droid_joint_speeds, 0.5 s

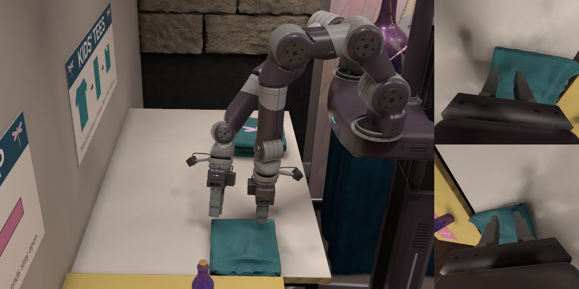R joints -38 66 38 31 35 31 -162, 474 218 72, 5 42 -91, -13 -90 -42, 34. L joints 10 32 51 97 104 4 -111, 344 225 74, 2 -6 -100, -4 100 -6, 34. Torso joints 825. Base. Camera 405 1428 967, 5 -87 -49, -100 -6 2

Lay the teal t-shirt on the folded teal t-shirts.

[0.02, 0.02, -0.07, 0.04, -0.22, 0.12, 0.03, 0.57, -0.38, -0.29, 0.50, -0.29, 0.18, -0.28, 0.22, 0.57, 0.000, 0.000, 0.000, 0.000]
